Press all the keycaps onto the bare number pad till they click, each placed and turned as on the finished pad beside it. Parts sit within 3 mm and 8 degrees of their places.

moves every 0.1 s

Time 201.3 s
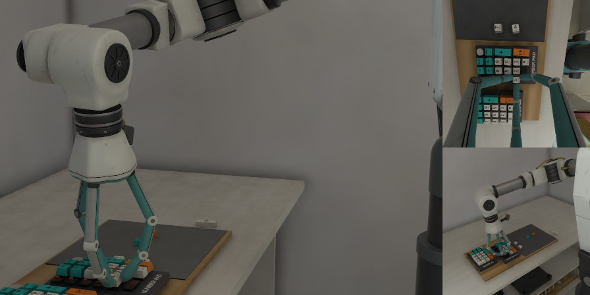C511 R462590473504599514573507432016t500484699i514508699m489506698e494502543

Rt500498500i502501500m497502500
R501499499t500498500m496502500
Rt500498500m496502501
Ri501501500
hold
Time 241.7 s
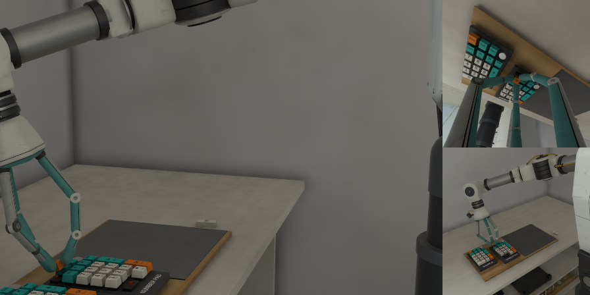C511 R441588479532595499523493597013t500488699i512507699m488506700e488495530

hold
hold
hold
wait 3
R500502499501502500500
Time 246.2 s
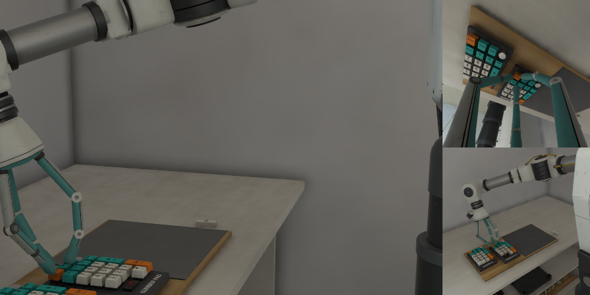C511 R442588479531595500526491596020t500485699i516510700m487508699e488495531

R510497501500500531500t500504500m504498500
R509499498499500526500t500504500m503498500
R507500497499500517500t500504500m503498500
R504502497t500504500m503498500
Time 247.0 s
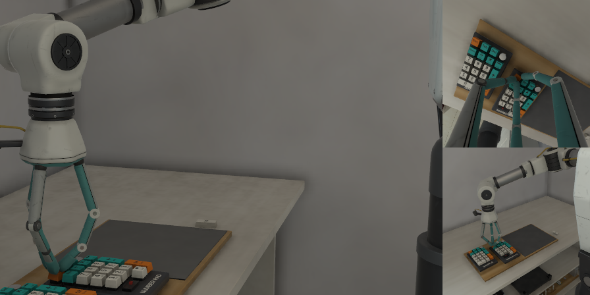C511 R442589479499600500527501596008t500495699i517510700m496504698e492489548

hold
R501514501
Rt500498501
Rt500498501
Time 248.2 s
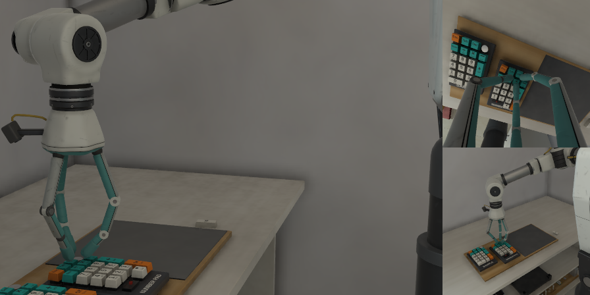C511 R448587490500600500545500589019t500484699i515509699m487508699e496487558

R539498569500534500500
R541500570500535500500
R542506571500536499500
R542512571500536499500e553498553
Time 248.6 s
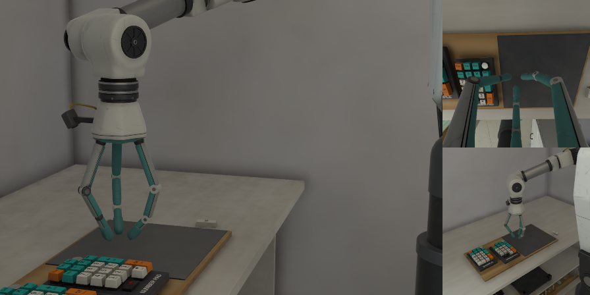C511 R461588514499600500576501565025t500481699i517510699m484509699e510485578

R541512571500536499500
R540507571500536499500
R541502571501536499500
R541500571501535500500
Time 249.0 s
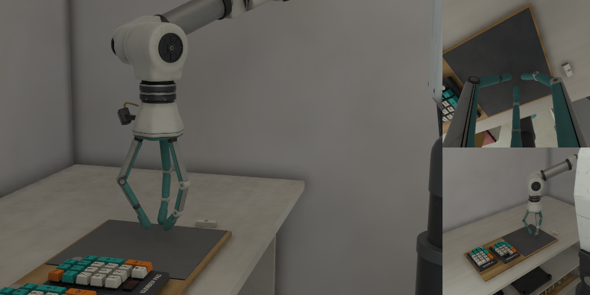C511 R474591537500600500595500530025t500481699i517510699m484509699e529484594

R541499570501535500500
R540500568500534500500
R535502560500530499500
R528506548500524499500e544493515
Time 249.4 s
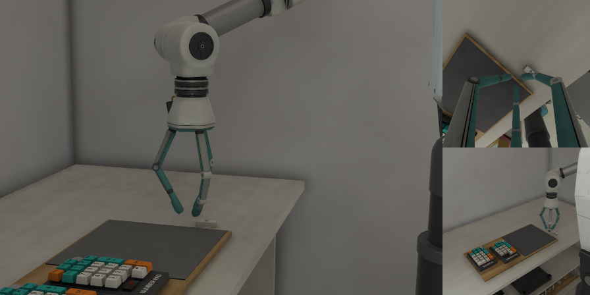C511 R485591558500600499600500494025t500481699i517510699m484509699e550482604

R518510529500515500500e524497507
R509513514501508500500e511501503
Re502503500
R501505500
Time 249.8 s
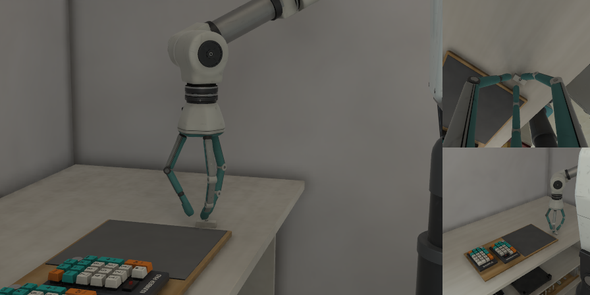C511 R489595564500600500599500484025t500481699i517510699m484509699e556482606

hold
hold
hold
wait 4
R500504498
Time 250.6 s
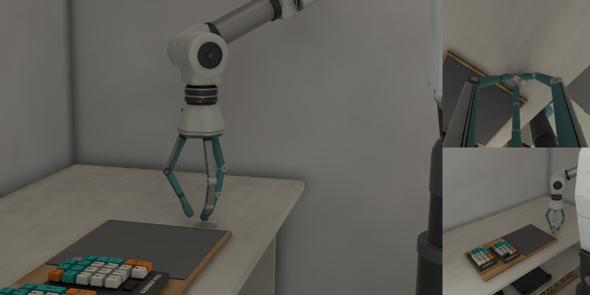C511 R489595564500600500599500484025t500481699i517510699m484509699e556482606

R500508498
R500509498
R500507499
hold
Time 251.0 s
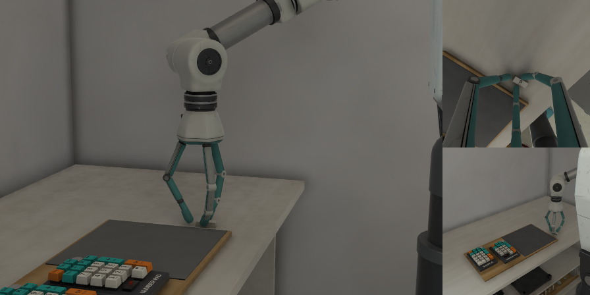C511 R488598564500600500599500484025t500481699i517510699m484509699e555483606

hold
hold
R501499498t500503500i498499500m502499500
Rt500505500i496498500m503498500
Rt500505500m503498500
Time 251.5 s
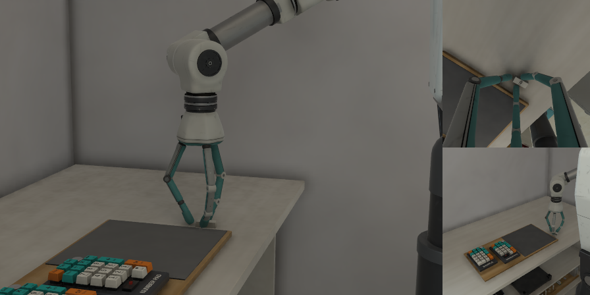C511 R488599564500600500599500484021t500484699i515509699m485508699e555483605

Rt500504500i496498500m503498500
Rt500503499i497498499m503498499
Rt500504498i494496498m506497498
Rt500504498m506497498
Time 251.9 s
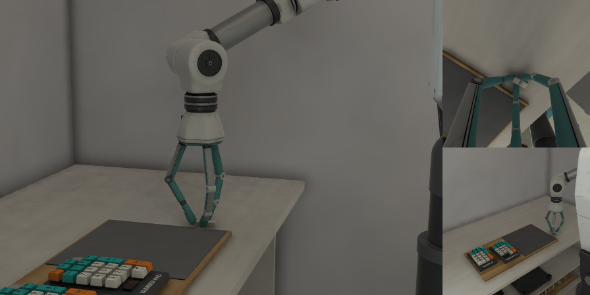C511 R488599564500600500599500484015t500488699i513507699m487507699e555483605

Rt500505499i493496498m507497498
Rt500504499i493497498
hold
hold
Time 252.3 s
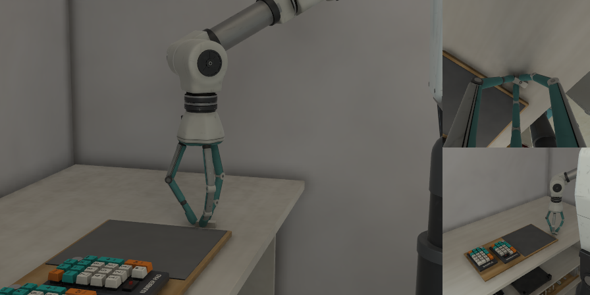C511 R488599564500600500599500484013t500489699i512507699m488507699e555483605

R501484499
R500471498
R499467494
R498475486500499500500
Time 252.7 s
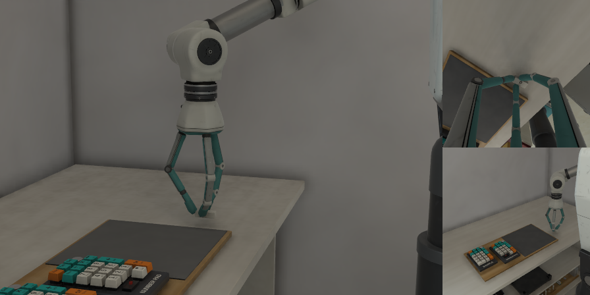C511 R488592563500600500599500484013t500489699i512507699m488507699e556481606

R495486471501492501500
R491492456502483503500
R489496441504474505500e462501488
R487497430505469505500
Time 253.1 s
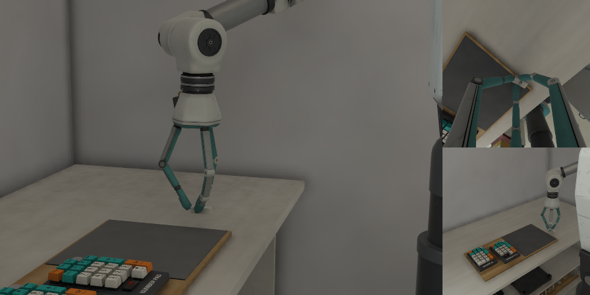C511 R486589552497600502600503499013t500489699i512507699m488507699e550481604

R486497424506466506500
R485497422507465505500
R486497422507464505500
R486497422508464505500e435504456
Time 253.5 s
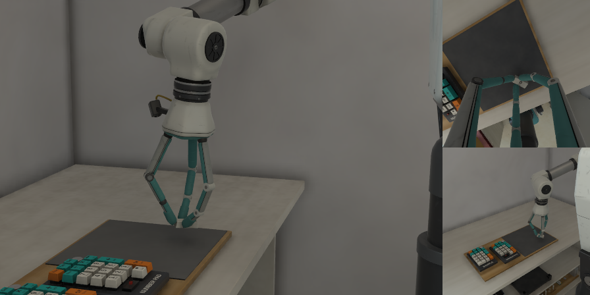C511 R480588529490599506593507537013t500489699i512507699m488507699e530483595

R486494422509464505500e435500450
R486491422510464505500
R486491421510465504500
R486494422511465504500
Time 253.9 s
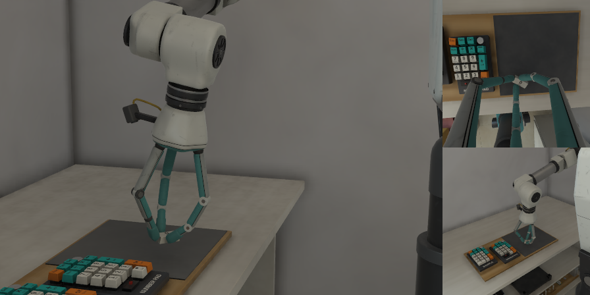C511 R475587504481598511571506571013t500489699i512507699m488507699e508483576

R486497422512466503500t500503500i492498498m507497498
R486499424512466503500e454497422
R488502432511470502500
R491504445509476502500
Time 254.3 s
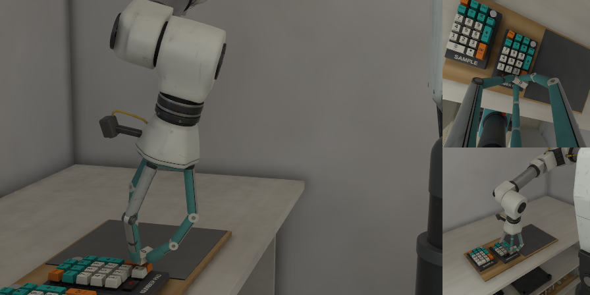C511 R470586480474595515540497592013t500489699i511508699m487507699e492483551

R495504465506485501500
R498502482
hold
hold
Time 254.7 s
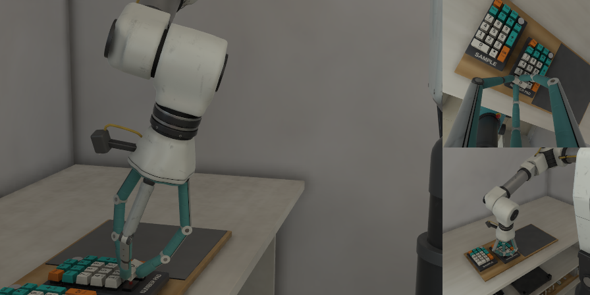C511 R468587472471594517528492596013t500489699i511508699m487507699e489484542

hold
Ri493496498m508498498
hold
hold
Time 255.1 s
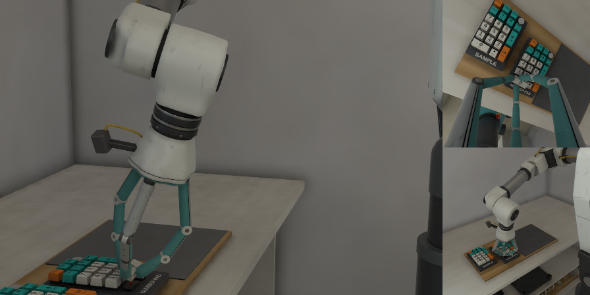C511 R468587472471594516527492596013t500489699i512507700m488507699e489484542

hold
R501503500497497501500
R501507501494495501500t500502499i493498497m506498498
R501508502494495501500
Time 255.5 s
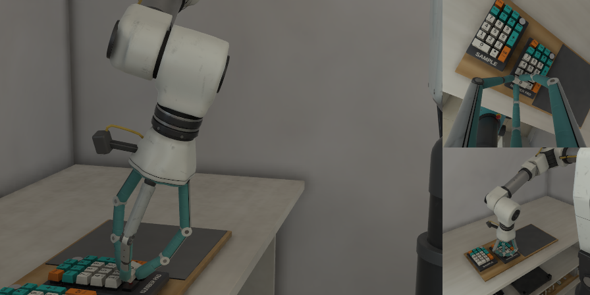C511 R468588472470594513525495597013t500489699i512507700m488507699e489484544

R501507501496497501500
R501504499499498504500m507497498
R503503498501499507500i495498498m506498498
R503501498502500507500t500501500i498499500m502499500
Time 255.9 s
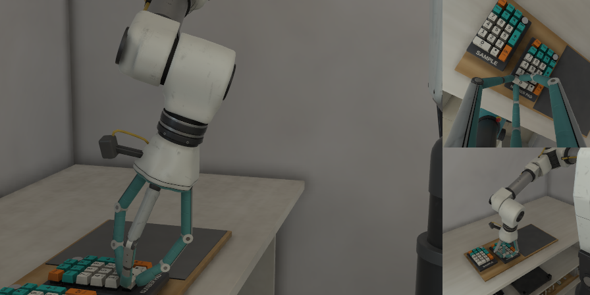C511 R468590472466594509522498597013t500488699i512507699m487507699e490485546

R502500498501500505500t500499500i501500500m500501500
Rt500498500i501501500m499501500
Rt500498500i502501500m498501500
Rt500497500i502501500m498501500
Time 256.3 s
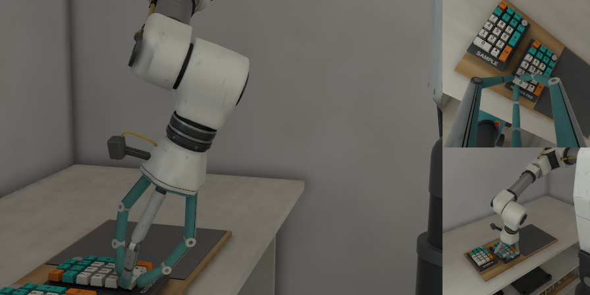C511 R468590472462592510523499597017t500487699i514508699m486508699e490486545

Rt500497500i503501500m497502500
Rt500496500i501501500m498501500
Rt500497500i501500500
hold
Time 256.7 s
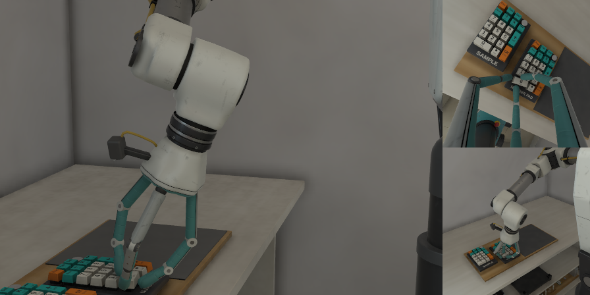C511 R468590472462592510523498597024t500482699i516509699m483509699e490486545

Rt500499500
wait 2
R501493499
R500488500500499498500t500502500i498499500m502499500
R498487503500494489500t500508500i496498500m507496500
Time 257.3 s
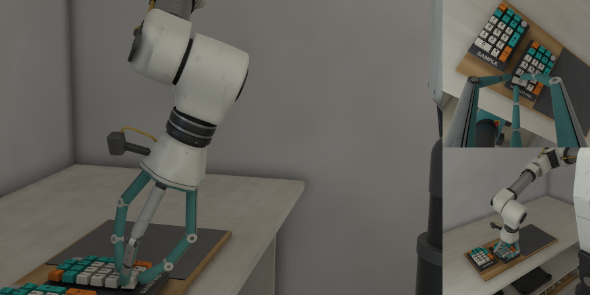C511 R468589472463593510522498598022t500483699i515509699m484509699e490485545

R496491507499488478500t500509500m504498500
R493495510496483470500t500504500i496498500m504498500
R491498510494481468500t500503500i496498500m504498500
R493499506494486476500i496498500
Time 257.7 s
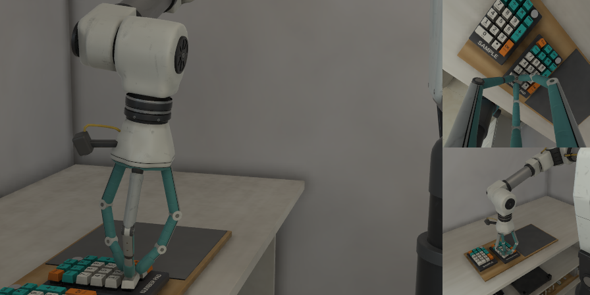C511 R468588475492600504504497600009t500490699i510506699m490505700e492482552

R497500502t500503499i497498499m503498499
R500501499t500508498i492495497m508495497
R501503499t500500501i499499500m501500500
R501503499t500498501m499501501
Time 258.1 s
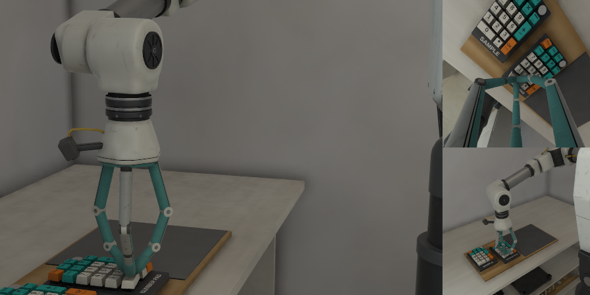C511 R468588475500600501499499600001t500493699i506504699m494504699e493484554

R501502499500501500500
R501500499500506500500
R501500499500513500500
R501500499500518500500t500498501m498501501
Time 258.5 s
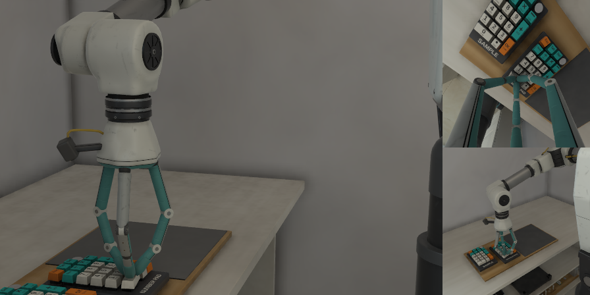C511 R468589475500600500507500600003t500492699i507504699m494504699e494485554

R501500499500521500500
R501500499500522500500
R500500499500522500500
R500500499500522500500m497500501
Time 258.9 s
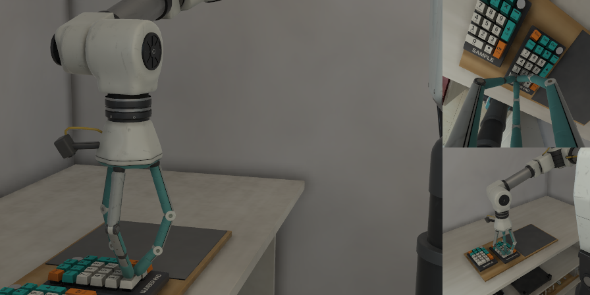C511 R468589475500600500530500595003t500492699i507504699m493504699e494486554

R500500499500521500500
R501501499500515500500
R501500499t500498500
R501497500
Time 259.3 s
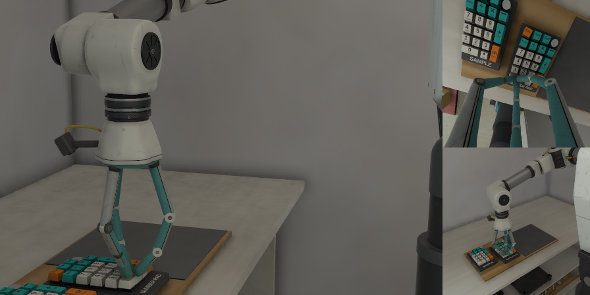C511 R468589475500600500545500589004t500491699i507504699m493505699e494486554

R501494500t500495500i503502500m495501500
R501493499i504503500m494503500
R501494499t500498500m497502500
Rm500501500
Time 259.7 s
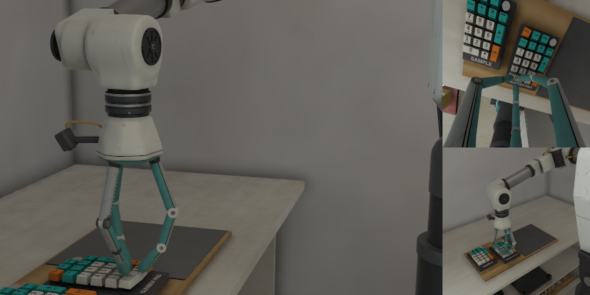C511 R468587475500600500545500589014t500487700i511506699m487507700e494486555

Rt500497500i503502501m499502500
Rt500494500i505503501m496503500
Rt500495500i505503500
hold
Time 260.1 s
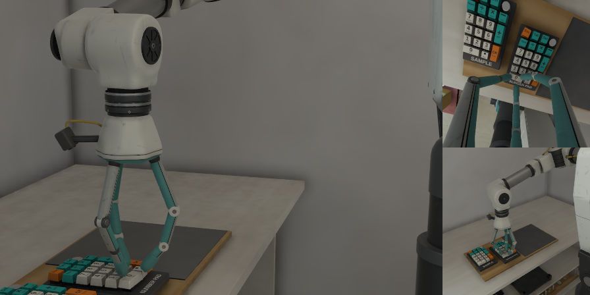C511 R468587475500600500545500589024t500481700i516509700m484509700e494485555

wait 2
Rt500503500i498499500m503498500
R500499499500501501500t500505500i496498500m505497500
R500500498t500505500
R500501498t500505500i496498500m505497500
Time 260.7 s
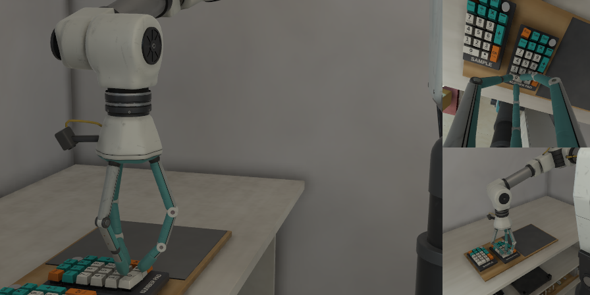C511 R468587475500600500546500589016t500486700i513508699m488507700e494485555

R500502498t500505500i496498500m505497500
R501503499t500505500i496497500m505497500
R501505499t500505500i496497500m505497500
R501508499t500505500i496497500m505497500
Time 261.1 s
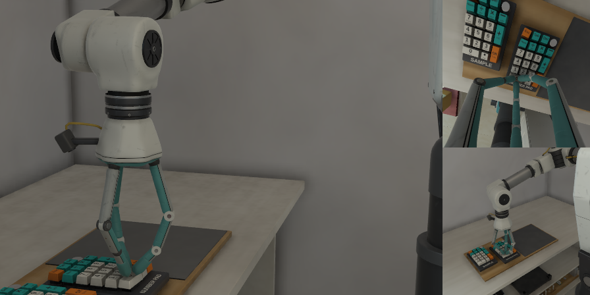C511 R468588475500600500546500589004t500492700i509505699m493504700e494486555

R501513499t500505500i496498500m504497500
R500516499t500504500i496498500m503498500
R501517500i496498500
Ri496497500
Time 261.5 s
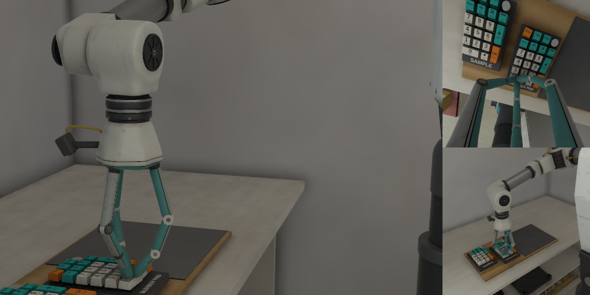C511 R468589474499600499546501589000t500495700i507505700m495505700e494487554

R501516501
hold
hold
R501503501t500504498i495496498m504495498
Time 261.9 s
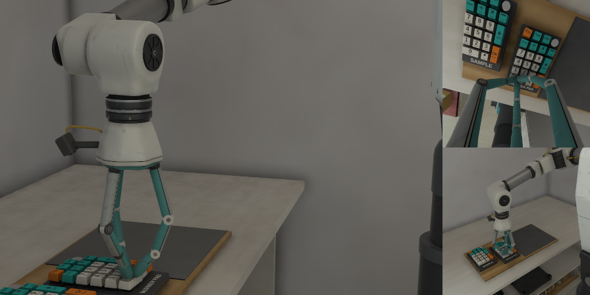C511 R468589475499600499546501589000t500495700i507505700m495505700e494487554

R500492500t500506498i492495497m507494497
R496483500t500499498i499499498m500498498
R491475499t500484500i512507500m487506500
R487469498t500479500i521512500m479511500
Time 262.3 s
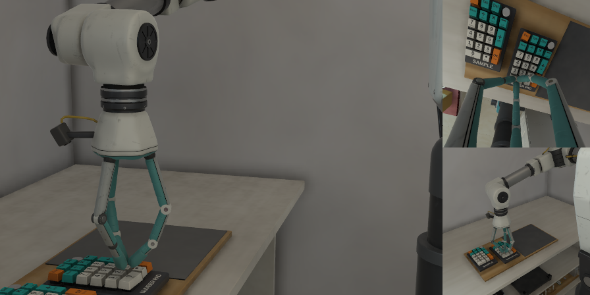C511 R466584475500600500546500589013t500486699i511507699m489506699e494485555

R483469498t500477501i520511501m480512501e497480499
R483472498e497483498
R486477498
R491485498
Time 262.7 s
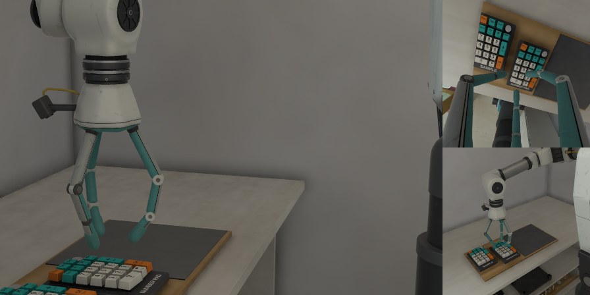C511 R461576475500600500546500589049t500469700i527515699m473516699e493480554

hold
hold
hold
hold
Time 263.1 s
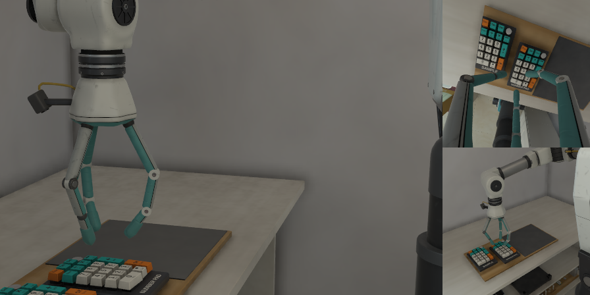C511 R460575475500600500546500589050t500469700i527515699m473516699e493479554

hold
hold
hold
hold
